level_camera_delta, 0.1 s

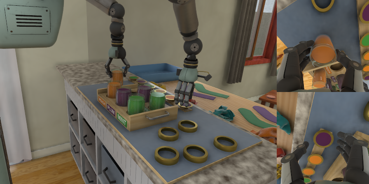R 229 337 879, -1 100 -2, -56 -2 -83, 80, tips 0 -50 145, 23 47 147, 0 48 147, -23 47 146. L -103 289 1091, 0 100 0, 100 0 5, 61, tips 0 40 144, 23 -32 146, 0 -38 146, -23 -30 146. Camera 399, 1 34 94, 100 -4 0

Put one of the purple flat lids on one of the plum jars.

R500500500500500500499t500500500i500500500m500499500r500500500 L504458493500510500485t500469492i500518496m500519497r500516496
